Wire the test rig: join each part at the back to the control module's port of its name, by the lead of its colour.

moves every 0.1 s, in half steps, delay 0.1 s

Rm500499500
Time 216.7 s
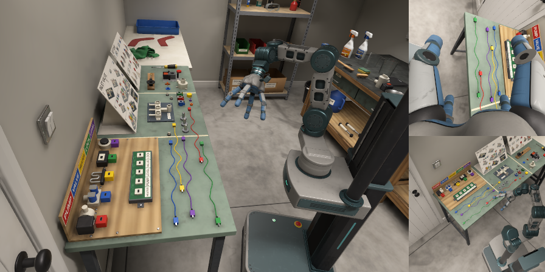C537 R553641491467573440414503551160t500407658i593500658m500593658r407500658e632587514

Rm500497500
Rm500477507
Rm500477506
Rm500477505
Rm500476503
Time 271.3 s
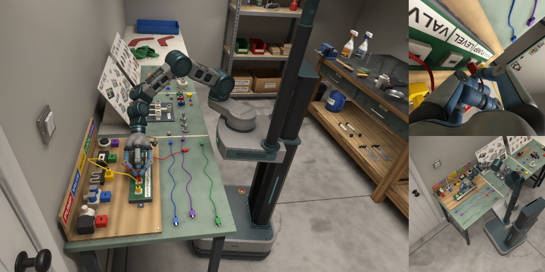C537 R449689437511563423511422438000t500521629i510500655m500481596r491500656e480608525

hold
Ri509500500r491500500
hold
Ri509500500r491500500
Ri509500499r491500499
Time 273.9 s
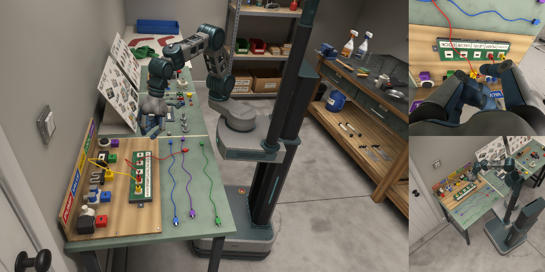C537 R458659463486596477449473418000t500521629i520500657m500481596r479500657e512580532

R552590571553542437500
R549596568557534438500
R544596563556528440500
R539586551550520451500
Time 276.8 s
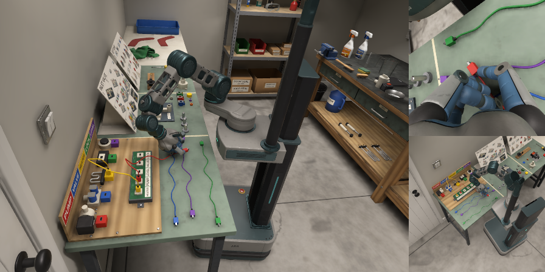C537 R488704494553578533434563459000t500521629i512500656m500481596r487500657e485603511

Rr507500498
hold
Ri493500497r507500497
Ri490500495r511500494
Ri487500493r514500492
Ri485500491r517500490
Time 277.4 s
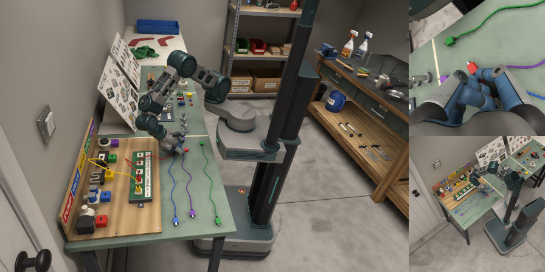C537 R488704494553578533434563459000t500521629i509500657m500481596r491500657e485603511

Ri482500488r519500488
Ri481500488
hold
R500496500
R500488500
R500478500
R500468500
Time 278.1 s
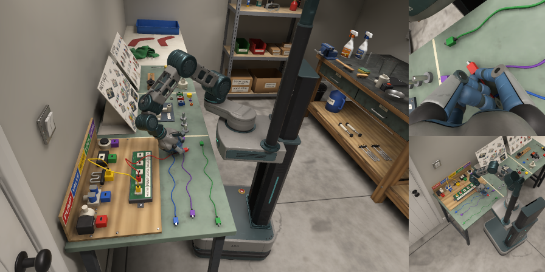C537 R488702494553578533434563459000t500521629i509500657m500481596r491500657e486601512

R500470500
hold
hold
hold
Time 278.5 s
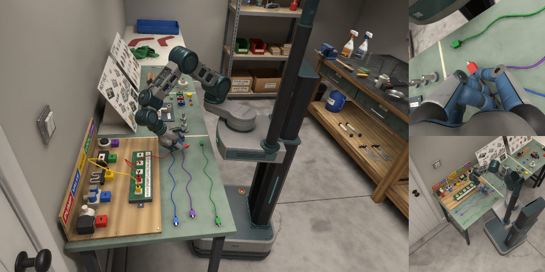C537 R488698494553578533434563459000t500521629i509500657m500481596r491500657e487599513

R498492500497498503500
R496480499494498507500
R488464497483494518500
R479450495472490530500
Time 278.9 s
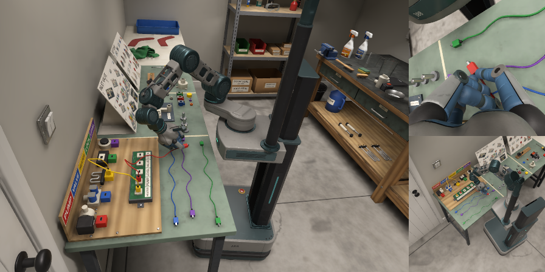C537 R488696494551580532433560457000t500521629i509500657m500481596r491500657e488597514

R471434491460482544500
R464426489453474556500
R456428485451466562500
R452438486455460565500
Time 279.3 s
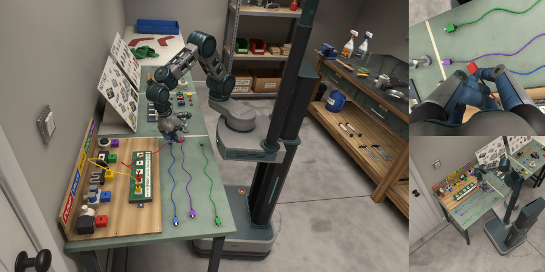C537 R481684491522597512427525437000t500521629i509500657m500481596r491500657e508584530

R441454481457454563500
R433470479460448560500
R425486477463440555500
R420500476463434546500
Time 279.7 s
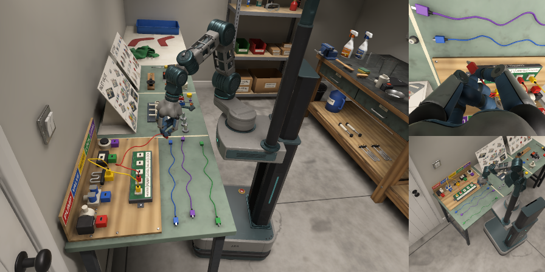C537 R466673486476594476459468415000t500521629i509500657m500481596r491500657e526577546

R418510475462430529500
R419518477460428511500
R427528479457436489500
R440538485457448473500
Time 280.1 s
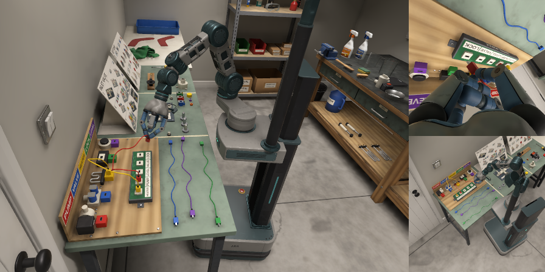C537 R449675480482579441508441419000t500521629i509500657m500481596r491500657e506585548

R460542494465464468500
R478540498473478475500
R492528498484490483500
R498516500
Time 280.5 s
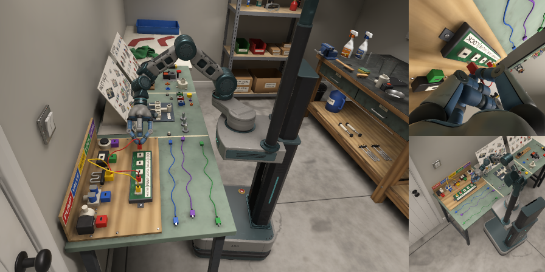C537 R443681478509566425513425436000t500521629i509500657m500481596r491500657e484600550

R502508500
hold
hold
hold
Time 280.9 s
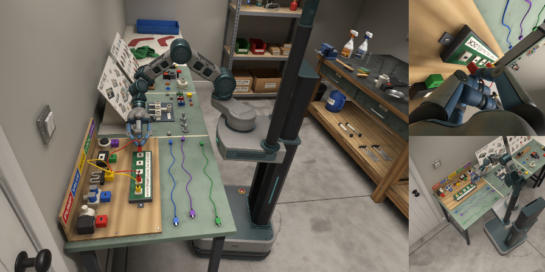C537 R443684478512563423511422438000t500521629i509500657m500481596r491500657e481603550

R500504500e501510502
R500508500498500500500
R500512500
R500516500498500501500
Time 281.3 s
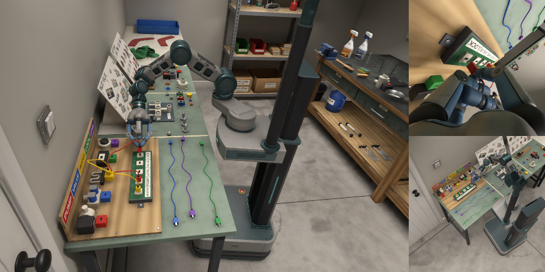C537 R443685478513562423511422439000t500521629i509500657m500481596r491500657e481605550

R500518498
R500516498
R500516498
R501520496i496500497r505500497
